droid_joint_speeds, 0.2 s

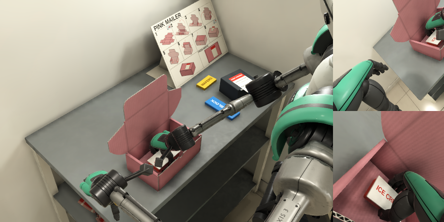R joints 42 -2 -73 70 0 -89 75, 462 62 24, -3 -21 -98, 98 -19 1, 52, tips 15 11 125, 21 78 125, 4 78 125, -13 80 121, -28 81 109. L joints 19 81 -30 102 93 -45 -19, 456 376 173, -1 -2 -100, -87 50 0, 96, tips 15 12 123, 21 -106 124, 4 -107 125, -12 -106 122, -29 -104 102. Torso joints 405. Base. Camera 56 767 983, 36 -65 -67, -87 -49 0

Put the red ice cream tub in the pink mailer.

[0.02, -0.02, -0.04, -0.07, 0.01, 0.01, 0.02, 0.45, -0.001, -0.054, 0.003, 0.002, 0.031, 0.003, 0.000, 0.020, 0.002, -0.001, 0.019, -0.002, 0.000, 0.008, 0.000, 0.02, -0.03, 0.00, -0.02, -0.02, -0.02, 0.00, 0.00, 0.000, 0.000, 0.000, 0.000, 0.000, 0.000, 0.000, 0.000, 0.000, 0.000, 0.000, 0.000, 0.000, 0.000, 0.000, 0.002, 0.000, 0.000, 0.00]
